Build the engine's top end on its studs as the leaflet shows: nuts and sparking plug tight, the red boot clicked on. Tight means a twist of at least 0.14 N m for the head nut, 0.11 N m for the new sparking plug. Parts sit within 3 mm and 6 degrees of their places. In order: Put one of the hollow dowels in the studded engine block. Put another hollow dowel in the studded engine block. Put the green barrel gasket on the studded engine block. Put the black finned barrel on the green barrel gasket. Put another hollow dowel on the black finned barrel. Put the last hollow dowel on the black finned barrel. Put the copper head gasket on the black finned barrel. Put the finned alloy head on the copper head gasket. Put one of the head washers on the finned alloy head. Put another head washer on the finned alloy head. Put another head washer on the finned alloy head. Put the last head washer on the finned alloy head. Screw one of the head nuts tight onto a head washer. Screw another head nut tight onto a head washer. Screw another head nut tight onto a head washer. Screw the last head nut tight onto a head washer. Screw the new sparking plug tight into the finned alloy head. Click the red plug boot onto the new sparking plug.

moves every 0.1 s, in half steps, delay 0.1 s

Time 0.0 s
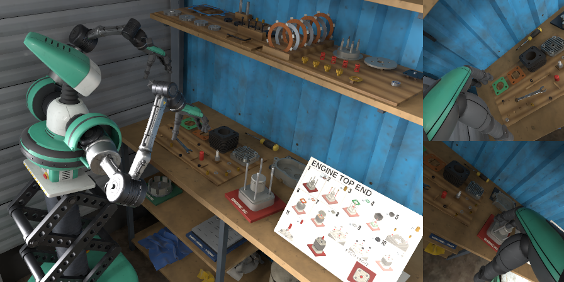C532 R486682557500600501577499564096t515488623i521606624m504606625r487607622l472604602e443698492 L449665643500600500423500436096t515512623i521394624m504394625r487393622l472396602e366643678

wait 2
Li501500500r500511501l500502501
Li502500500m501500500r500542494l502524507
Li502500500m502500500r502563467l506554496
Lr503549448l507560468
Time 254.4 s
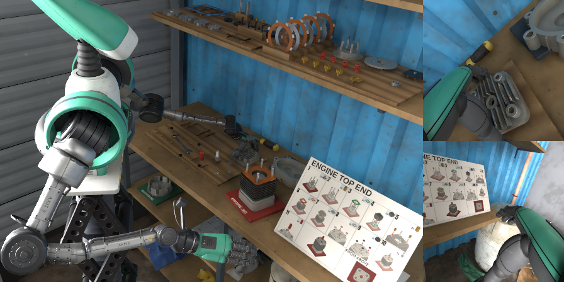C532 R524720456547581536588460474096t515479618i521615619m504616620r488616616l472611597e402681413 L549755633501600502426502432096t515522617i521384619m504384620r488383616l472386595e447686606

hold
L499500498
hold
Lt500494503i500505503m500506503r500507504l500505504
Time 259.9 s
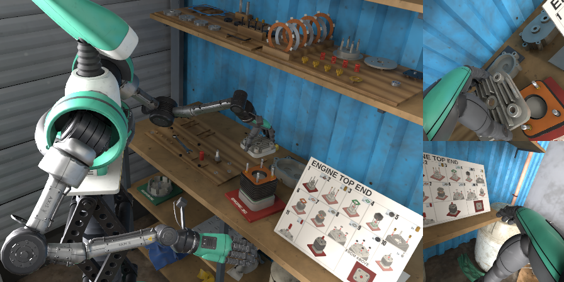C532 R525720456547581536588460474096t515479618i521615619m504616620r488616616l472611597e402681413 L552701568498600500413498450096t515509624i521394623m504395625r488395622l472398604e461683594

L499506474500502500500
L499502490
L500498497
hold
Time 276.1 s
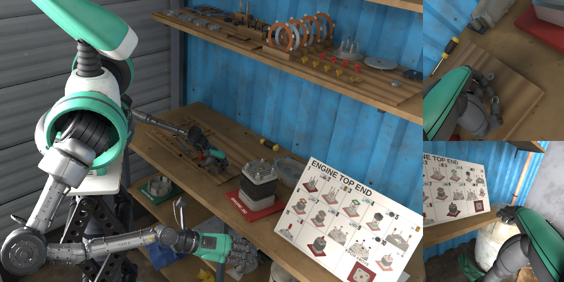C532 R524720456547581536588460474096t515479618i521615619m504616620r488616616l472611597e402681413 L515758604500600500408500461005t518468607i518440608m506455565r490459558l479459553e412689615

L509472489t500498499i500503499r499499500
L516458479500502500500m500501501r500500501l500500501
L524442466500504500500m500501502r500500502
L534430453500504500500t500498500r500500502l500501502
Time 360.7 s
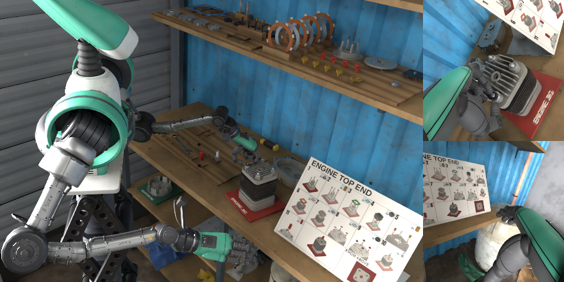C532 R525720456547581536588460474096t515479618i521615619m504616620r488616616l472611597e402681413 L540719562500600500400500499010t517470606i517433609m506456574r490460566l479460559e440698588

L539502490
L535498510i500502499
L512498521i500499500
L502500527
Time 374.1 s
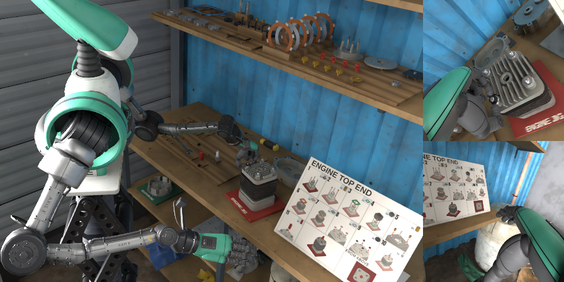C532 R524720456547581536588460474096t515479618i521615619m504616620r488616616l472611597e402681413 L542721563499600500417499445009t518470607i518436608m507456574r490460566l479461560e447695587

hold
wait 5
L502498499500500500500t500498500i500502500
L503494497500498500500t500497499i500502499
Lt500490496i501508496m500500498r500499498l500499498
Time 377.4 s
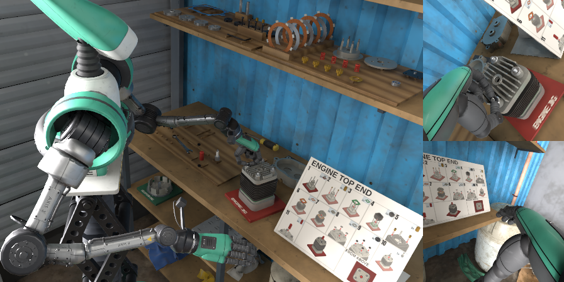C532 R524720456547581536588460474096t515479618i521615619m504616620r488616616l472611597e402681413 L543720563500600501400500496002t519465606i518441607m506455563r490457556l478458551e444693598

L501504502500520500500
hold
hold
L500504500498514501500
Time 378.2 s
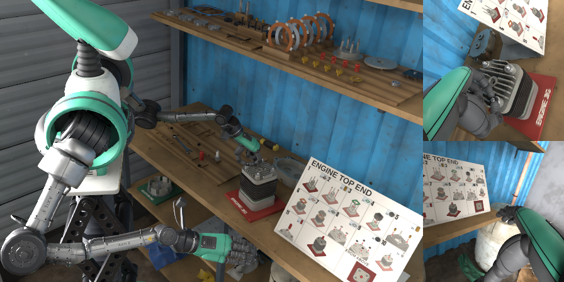C532 R524720456547581536588460474096t515479618i521615619m504616620r488616616l472611597e402681413 L543720563501600501401501517002t519465606i518441607m506455563r490457556l478458551e444691602

hold
Lt500485492i503515491
Lt500495498i501505498
Lt500501500i500499500
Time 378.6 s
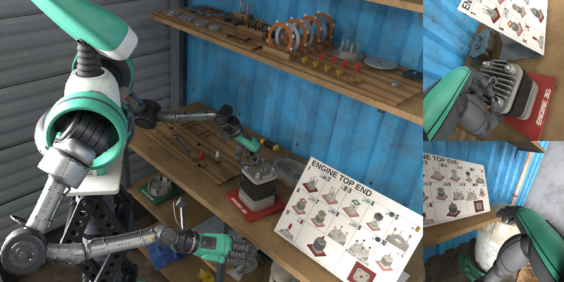C532 R524720456547581536588460474096t515479618i521615619m504616620r488616616l472611597e402681413 L543720563501600500401501517002t519465606i519441607m506455563r490457556l478458551e444691602

Lt500502500
L500504500t500503501i499498500
Lt500504500i499496500m500501503r500501503l500501502
Lm500501505r500501504l501502503
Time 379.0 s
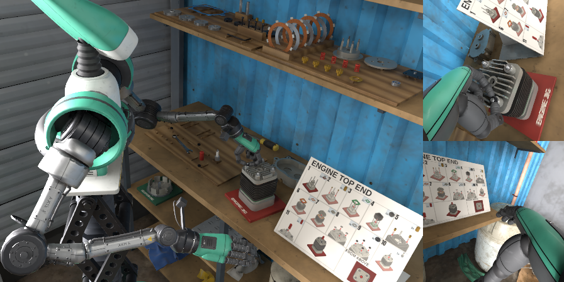C532 R524720456547581536588460474096t515479618i521615619m504616620r488616616l472611597e402681413 L543720563500600500401500517005t519467606i518440607m506455563r490457556l478458551e444691602

Lr500501504l501502503
Lt499501500m500500505l500500502
Lm500500505r500500502l500500502
Lm500500505r500500502
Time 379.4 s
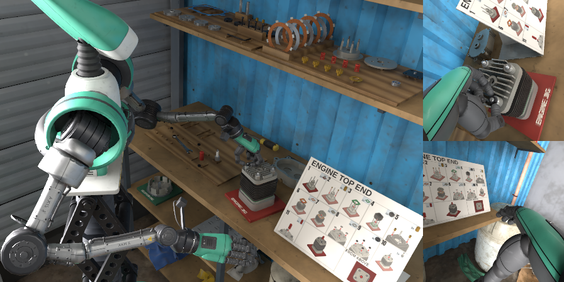C532 R524720456547581536588460474096t515479618i521615619m504616620r488616616l472611597e402681413 L543720563500600500401500517008t518470606i518437607m506456570r490459561l478459555e444691602

Lm500500502r500500502l500500502
Lm500500502r500500502l500500502
Li500499500r500500502
L500498500500496500500r500500502l500500502
L502496499498490501500r500500502
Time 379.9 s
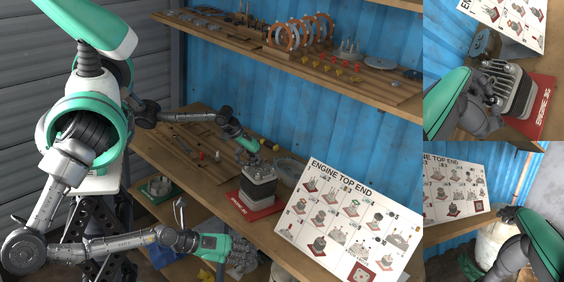C532 R524720456547581536588460474096t515479618i521615619m504616620r488616616l472611597e402681413 L543720563500600500401500517009t518470606i518436607m506457574r490459564l478460557e444691602

L502496499498488501500
L501496502501488502500r500501501l501501501
L500496500501492502500r500501501
L500498500500496500500
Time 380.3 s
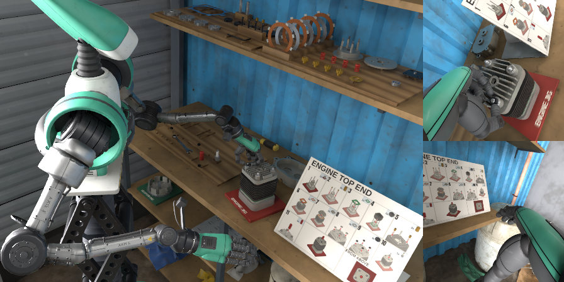C532 R524720456547581536588460474096t515479618i521615619m504616620r488616616l472611597e402681413 L543720563499600500400499508009t518470606i518435607m506457574r490459566l479461559e444692600

hold
hold
hold
L498502501t500496499i500504499m500500499r500500499l500500499
Lt500498500i500502500m500500501r500500501l500501500
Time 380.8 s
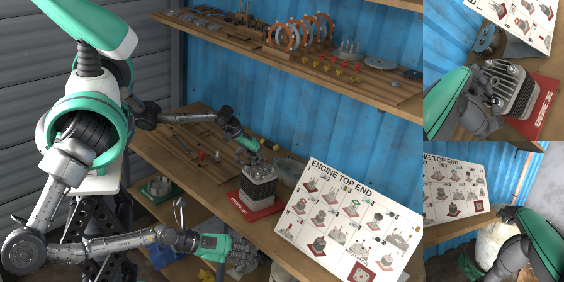C532 R524720456547581536588460474096t515479618i521615619m504616620r488616616l472611597e402681413 L543720563499600500400499508008t518469606i518436607m506457574r490460566l479461559e444692600

Lt500496501i501504501m500500501
L500498500500500497500i501504501r500500501l500500501
Li501505500
L500500500500500500500t500503500i500505500
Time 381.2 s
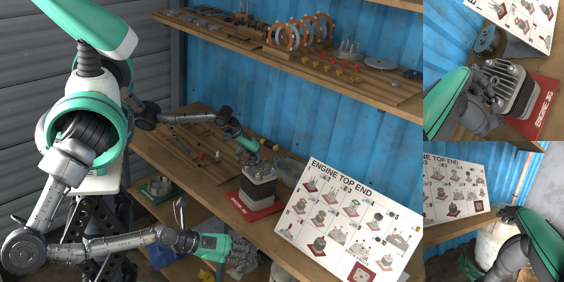C532 R524720456547581536588460474096t515479618i521615619m504616620r488616616l472611597e402681413 L543720563501600500400501508002t518466607i519441608m506457574r490460567l478461560e443692601

Lt500498498i500504498m500500499r500500499l501500499
Lt501489494i502511493m500500497r500500497l501500497
Lt502481489i504517488
Lt503479488i504518487m500500497r500500497l501500497
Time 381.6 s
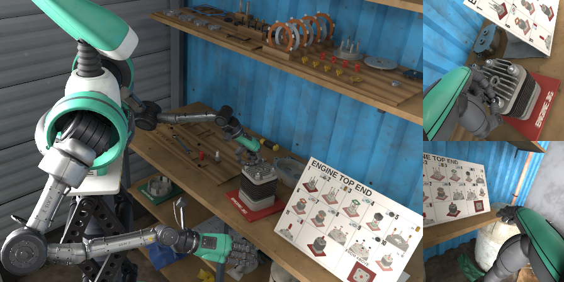C532 R525720456547581536588460474096t515479618i521615619m504616620r488616616l472611597e402681413 L543720563500600500400500508002t518466606i519443608m506457572r490460565l479461558e444692601

Li504519487m500500497r500500497l501500497
Lm500500497r500500497
Lm500500497r500500497l500500498
Lm500500497r500500497l500500498
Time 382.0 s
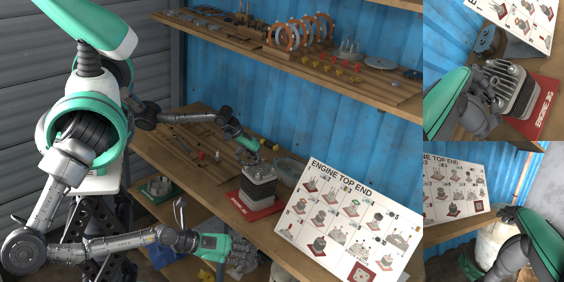C532 R524720456547581536588460474096t515479618i521615619m504616620r488616616l472611597e402681413 L543720563500600500400500508001t518466606i518442608m506456569r490460561l479461555e444692601

hold
L500502500500502500500m500500497r500499497l500499498
L500502500500516500500
L500502500500528500500
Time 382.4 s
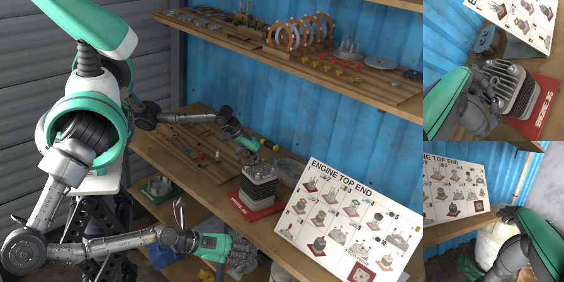C532 R524720456547581536588460474096t515479618i521615619m504616620r488616616l472611597e402681413 L543720563500600500400500509001t518466607i518442608m507456565r490460558l479460552e444692601

L500502500500536500500m500499498r499499499l500499499
L498510501501536502500i504517489l500499499
L500510500501538502500t501481489l500499499
L500510500501536502500r499498500
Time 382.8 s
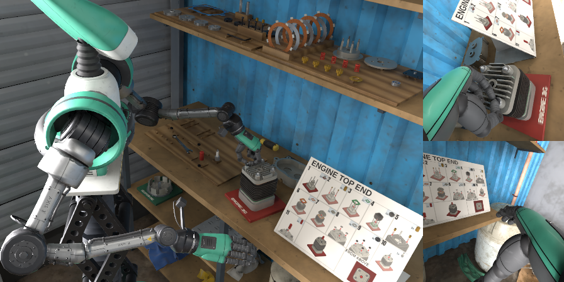C532 R524720456547581536588460474096t515479618i521615619m504616620r488616616l472611597e402681413 L543718563501600500406501534000t520464605i519445607m507455563r490459556l477459551e445689604

L500512500498522501500t500481488i504517488r500498500
hold
hold
L500512500501516502500
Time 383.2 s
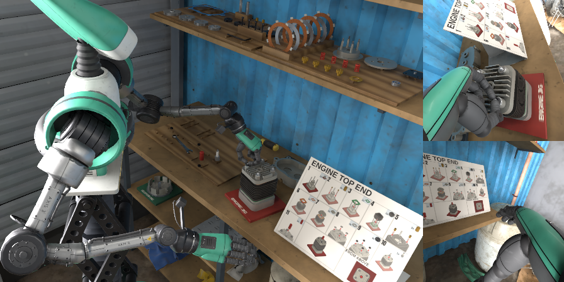C532 R524720456547581536588460474096t515479618i521615619m504616620r488616616l472611597e402681413 L543718563501600499411501546000t520463606i519445607m507455563r491458556l477458551e446687606

L500512500501528502500
L498512501501534502500
L498512501501532502500
L498512501501522502500
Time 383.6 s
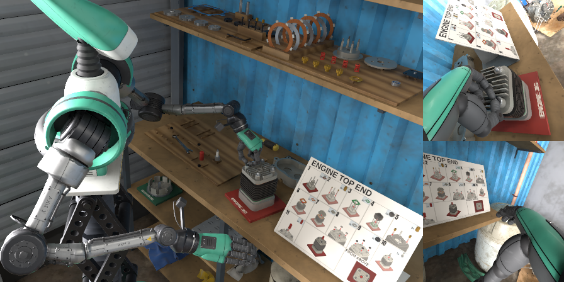C532 R524720456547581536588460474096t515479618i521615619m504616620r488616616l472611597e402681413 L543718563501600500423501563000t520463606i519445607m507455563r491458556l477459551e448685608

hold
hold
L498512501501514502500
L498512501501528502500
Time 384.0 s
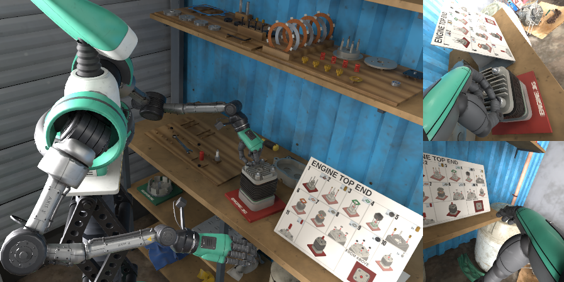C532 R524720456547581536588460474096t515479618i521615619m504616620r488616616l472611597e402681413 L543718563501600500426501567000t520463606i519445607m507455563r491457556l477459551e449685608

L498512501501534502500
L498512501501532502500
L498512501500522500500
hold
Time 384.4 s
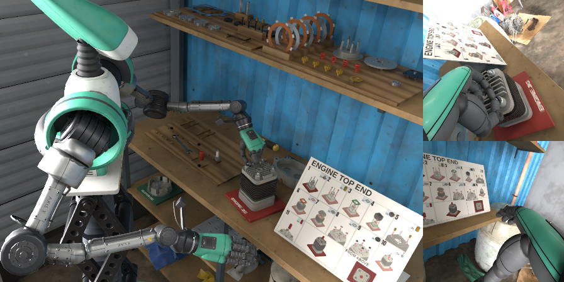C532 R524720456547581536588460474096t515479618i521615619m504616620r488616616l472611597e402681413 L544718563501600500442500581000t521463606i519445607m507456563r490457556l477459551e452683607

hold
hold
L498512501501514502500
L498512501501526502500
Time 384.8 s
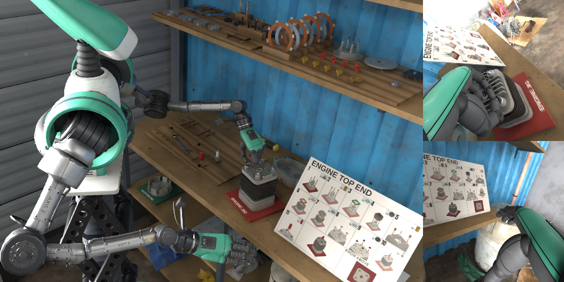C532 R524720456547581536588460474096t515479618i521615619m504616620r488616616l472611597e402681413 L544718563501600499446501584000t521463606i519445607m507456563r490457556l477459551e453682607

L498512501501520502500
hold
hold
L501500502500500500500
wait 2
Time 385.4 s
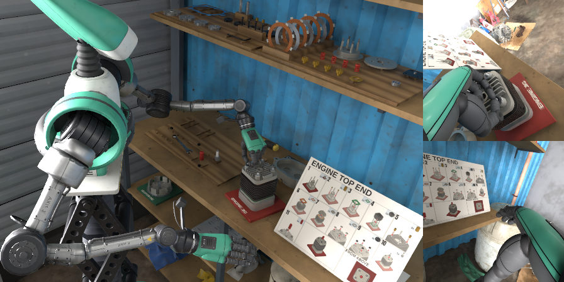C532 R524720456547581536588460474096t515479618i521615619m504616620r488616616l472611597e402681413 L544718563501600499453501588000t520463606i519445607m507456562r490457556l477459551e455681607

hold
L500500500
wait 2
Lt498482488i504518487
Lt499483489i504517487
Lt499492495i502509495
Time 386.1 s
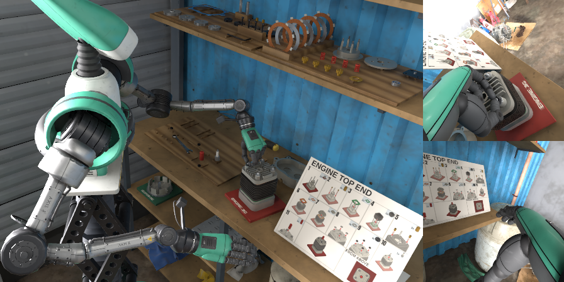C532 R524720456547581536588460474096t515479618i521615619m504616620r488616616l472611597e402681413 L544718563501600499453501588000t520463606i519445607m507456562r490457556l477459551e455681607

Lt502500500i500501500l500500501
Lt502501500i500499500l500500501
Lt501502500i499498500l501500500
Lt501503500i499497500l501500500
Lt500505500i499494500
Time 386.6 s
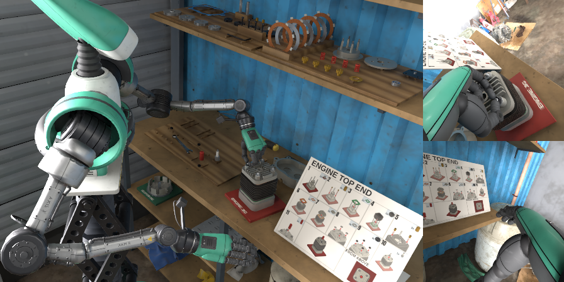C532 R524720456547581536588460474096t515479618i521615619m504616620r488616616l472611597e402681413 L544718563501600499453501588000t520464606i519445607m507455563r490457556l477459551e455681607

Lt499506500i499491500m500501505r500501502l501502502
Lt498505501m500501506r500502506l501501502
Lt498502501i500497501m500500506r500501505l501501505
Lm500500506
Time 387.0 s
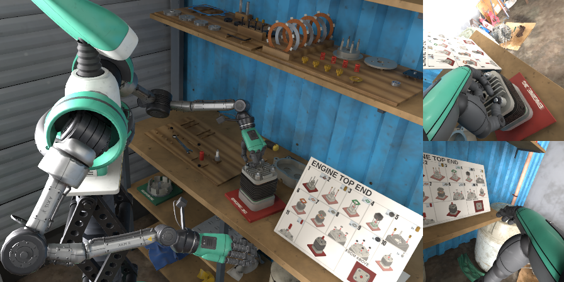C532 R524720456547581536588460474096t515479618i521615619m504616620r488616616l472611597e402681413 L544718563501600499453501588009t519470607i518436607m507456569r490459561l478460554e455681607

Lm500500505r500500502
Lr500500502l501500502
Lm500500502
Lr500500502l501500502
hold
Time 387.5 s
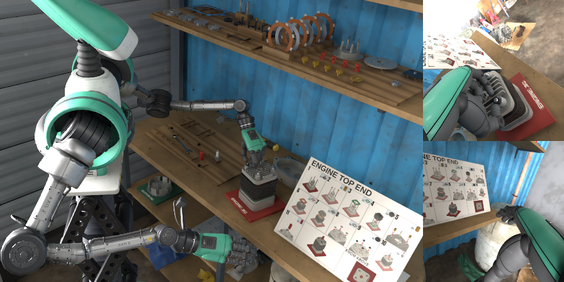C532 R524720456547581536588460474096t515479618i521615619m504616620r488616616l472611597e402681413 L544718563501600499453501588009t518470607i518436608m507457574r490459564l479460558e455681607

L498502501501492502500
L498508501501480502500r500501501l500500501
L496508501501462502500
L496502501500444500500r500501501
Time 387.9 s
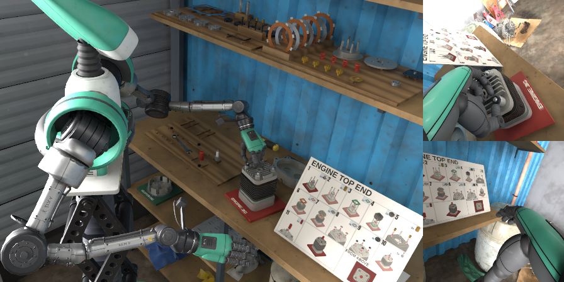C532 R525720456547581536588460474096t515479618i521615619m504616620r488616616l472611597e402681413 L543720563500600500441500581009t518470607i518436608m507457574r490459566l479461559e452683607

L497498500502432499500
L497498500502430499500
L497502500502430499500
L499506498502430499500
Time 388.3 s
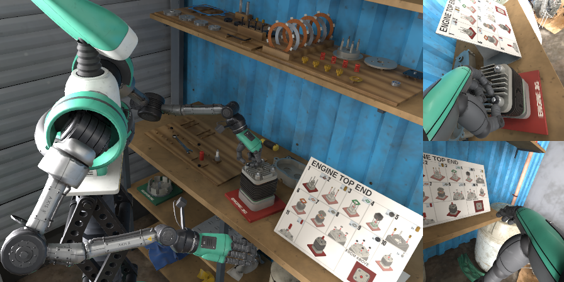C532 R524720456547581536588460474096t515479618i521615619m504616620r488616616l472611597e402681413 L543720563500600500410499543009t518470607i518436608m507457574r490460566l479461560e446687607

L499508498500438500500
L499508498500454500500
L498506501501472502500i499500500
L498504501501488502500
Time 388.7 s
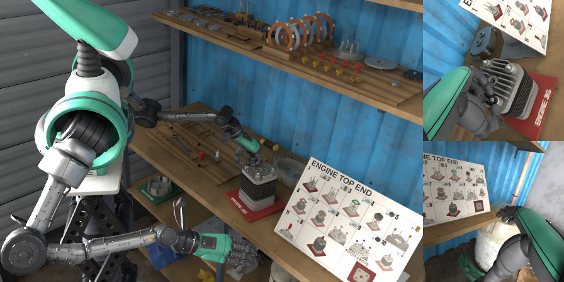C532 R524720456547581536588460474096t515479618i521615619m504616620r488616616l472611597e402681413 L543721563500600500401500511009t518470607i518436608m507457574r490460566l479461560e444690603

hold
hold
hold
hold
L500504497
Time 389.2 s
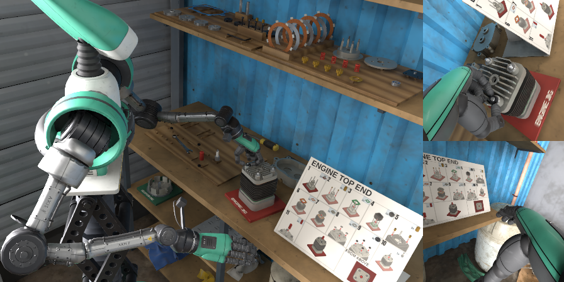C532 R524720456547581536588460474096t515479618i521615619m504616620r488616616l472611597e402681413 L543721563499600500400499507009t518470607i518436608m507457574r490460566l479461560e444691602

hold
hold
L500502497t499499499
L500500494500500500500t500496498i501503499m499500499r500500499l500500499
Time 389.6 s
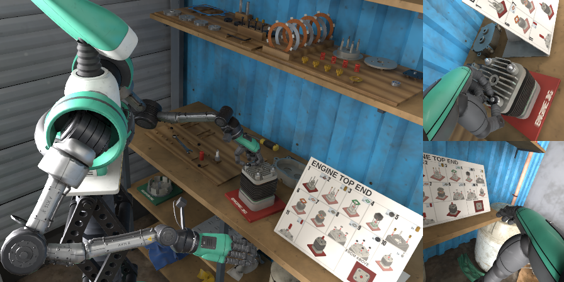C532 R524720456547581536588460474096t515479618i521615619m504616620r488616616l472611597e402681413 L543721563499600500400499507009t518470607i518436608m507457574r490460566l479461560e444691602

Lt501490496i502509496m500500497r500500497l500500498
Lt502484492i503515492m500500497l501500497
Lt502481490i503516491m500500497r500500497
Lm500500497r500500497l501499498
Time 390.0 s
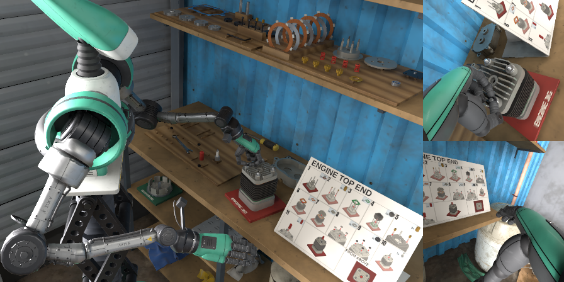C532 R524720456547581536588460474096t515479618i521615619m504616620r488616616l472611597e402681413 L543721563500600500400500507001t518465604i519441605m507456571r491460563l478460557e444691602

Li502515492m500500497l501499498
Lt502482490m499500497r499500497l500499498
L500500500501500502500t502481489i503516491m499500497r499500497l500500498
Lm500500497l500499498
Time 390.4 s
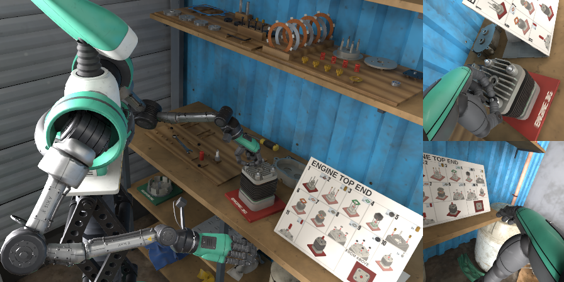C532 R524720456547581536588460474096t515479618i521615619m504616620r488616616l472611597e402681413 L543720563500600500400500507001t518465606i520441606m506456568r490460560l478459555e444691602

Li502517491m500500497r500499498l501499498
L501502502501502502500t500501501i499500502m500501507r500499507l502502506
L501504502500514500500i500503502
L501504502501528502500
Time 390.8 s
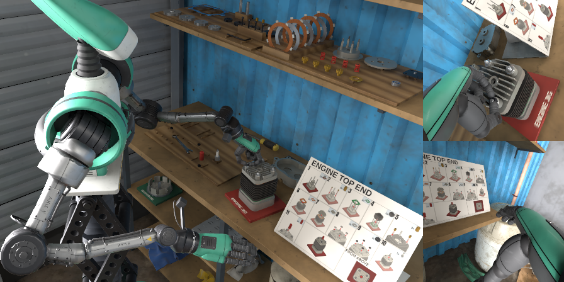C532 R524720456547581536588460474096t515479618i521615619m504616620r488616616l472611597e402681413 L543720562500600500401500511001t517465606i519442607m507457572r490460564l478461558e444691602

L501504502500536503500t501496499i500503499
L501506502500536503500t502486494i502510494m500500498r500500498l500499498
L500506503500536500500t502479488i503516489m500500497r500500497l501500497
L501506504500534500500t502478487i503518488r500500497l501499497
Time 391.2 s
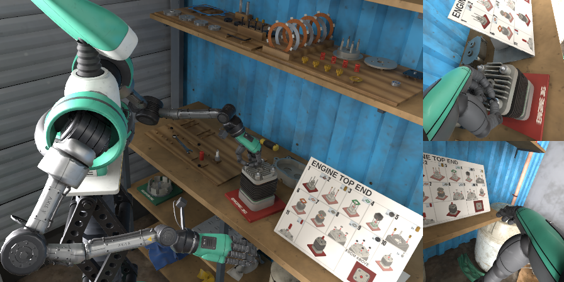C532 R524720456547581536588460474096t515479618i521615619m504616620r488616616l472611597e402681413 L543720562500600501407500536001t519465606i520442608m507456572r490460564l478461558e445688606

L503506503501522502500t502478487m500500497r500500497l501499498
L503506503501510502500t499496500i500505500m500500503r500500503l501500503
Lt498499500i499503500
L504504505t499494497i500507496m499500501r499500501l501500502
